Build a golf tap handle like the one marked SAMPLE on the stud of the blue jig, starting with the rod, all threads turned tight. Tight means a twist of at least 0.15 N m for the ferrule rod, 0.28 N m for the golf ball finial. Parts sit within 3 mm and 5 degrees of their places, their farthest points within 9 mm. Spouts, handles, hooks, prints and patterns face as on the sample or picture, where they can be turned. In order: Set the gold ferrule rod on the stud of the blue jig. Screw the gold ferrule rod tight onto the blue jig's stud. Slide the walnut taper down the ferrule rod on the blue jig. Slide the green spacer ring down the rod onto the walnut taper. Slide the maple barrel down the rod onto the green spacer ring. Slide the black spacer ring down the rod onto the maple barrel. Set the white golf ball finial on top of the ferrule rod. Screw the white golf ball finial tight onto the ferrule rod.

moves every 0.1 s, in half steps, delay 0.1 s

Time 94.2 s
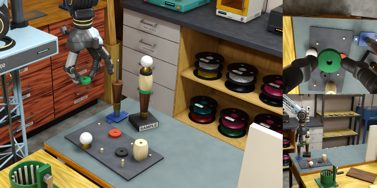C530 R461664565500600500564500577037t500468676i530595677m500528678r470594676e411537650

R542408542499492502500e453484519
R557440554501492502500e479494521
R573478569501494502500e509504528
R581506578500496500500e530514534
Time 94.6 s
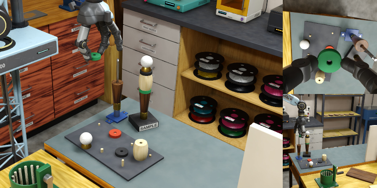C530 R470647574500600500559500581037t500468676i530595677m500528678r470594676e400533654

R577526577500496500500e539518537
R564532565e539520530
R545528546e531516522
R529520529
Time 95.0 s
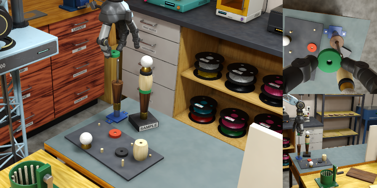C530 R485652589499600499557501582037t500468676i530595677m500528678r470594676e407536661

R514510515
hold
hold
hold
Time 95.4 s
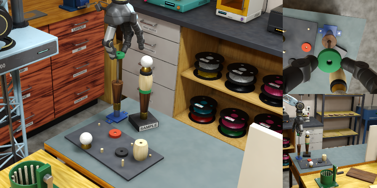C530 R488654592499600500557501582037t500468676i530595677m500528678r470594676e410538663

R498506499
R496512499
R496518501
R498520499
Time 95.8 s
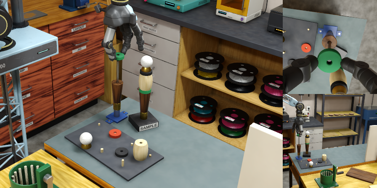C530 R487656591499600500557501582037t500468676i530595677m500528678r470594676e410538663

R500532500
R500544500
R499562502e536518504
R500572500e544524505
